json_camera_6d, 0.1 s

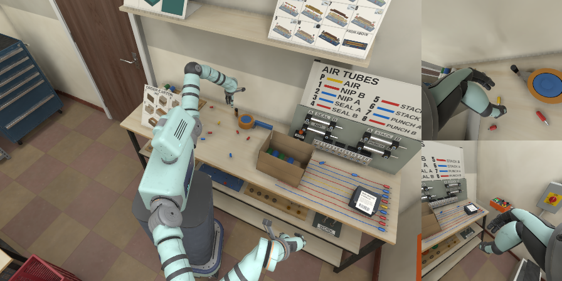R 276 333 870, 12 8 99, 99 9 -12, 32, tips 13 17 105, 18 62 106, 4 62 105. L 132 -241 1659, 15 82 56, 28 50 -82, 48, tips 12 -9 104, 18 -69 105, 4 -70 105. Base. Camera 1323, -4 -64 -77
{"right": {"position": [0.276, 0.333, 0.870], "rotation": [0.098, -0.993, 0.068, 0.988, 0.090, -0.122], "gripper": 0.032, "thumb": [0.013, 0.017, 0.105], "index": [0.018, 0.062, 0.106], "middle": [0.004, 0.062, 0.105]}, "left": {"position": [0.132, -0.241, 1.659], "rotation": [0.948, -0.279, 0.153, 0.280, 0.505, -0.816], "gripper": 0.048, "thumb": [0.012, -0.009, 0.104], "index": [0.018, -0.069, 0.105], "middle": [0.004, -0.070, 0.105]}, "base": [0.000, 0.000, 0.000]}

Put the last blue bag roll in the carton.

{"right": {"position": [0.277, 0.333, 0.871], "rotation": [0.099, -0.993, 0.069, 0.988, 0.090, -0.122], "gripper": 0.032, "thumb": [0.013, 0.017, 0.104], "index": [0.018, 0.062, 0.106], "middle": [0.004, 0.062, 0.105]}, "left": {"position": [0.095, -0.260, 1.708], "rotation": [0.835, -0.448, 0.320, 0.523, 0.464, -0.715], "gripper": 0.048, "thumb": [0.013, -0.009, 0.104], "index": [0.018, -0.070, 0.105], "middle": [0.004, -0.070, 0.105]}, "base": [0.000, 0.000, 0.000]}
